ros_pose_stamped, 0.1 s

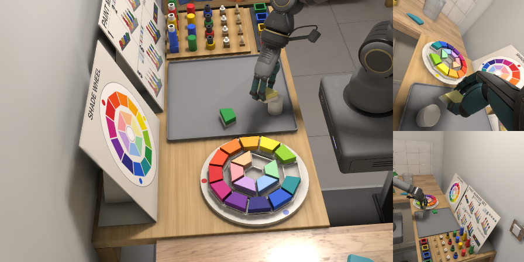R 349 68 92, -1 -1 -100, 62 79 -1, 24, tips 12 22 104, 18 58 105, 3 58 105. Base. Camera 468 880 865, 5 -67 -74, -100 2 -8
pose: {position: {x: 0.3491, y: 0.0683, z: 0.0922}, orientation: {x: -0.325, y: -0.946, z: 0.005, w: 0.003}}
gripper: {position: 0.0237}
thumb: {thumb_x: 0.0123, thumb_y: 0.0215, thumb_z: 0.1041}
index: {index_x: 0.0176, index_y: 0.0577, index_z: 0.1049}
middle: {middle_x: 0.0034, middle_y: 0.0579, middle_z: 0.1049}
base: {forward: 0.0000, left: 0.0000, turn_left: 0.000}

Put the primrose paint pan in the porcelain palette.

pose: {position: {x: 0.3625, y: 0.1411, z: 0.0913}, orientation: {x: -0.292, y: -0.957, z: 0.001, w: 0.000}}
gripper: {position: 0.0084}
thumb: {thumb_x: 0.0143, thumb_y: 0.0460, thumb_z: 0.0951}
index: {index_x: 0.0172, index_y: 0.0422, index_z: 0.0999}
middle: {middle_x: 0.0034, middle_y: 0.0494, middle_z: 0.1019}
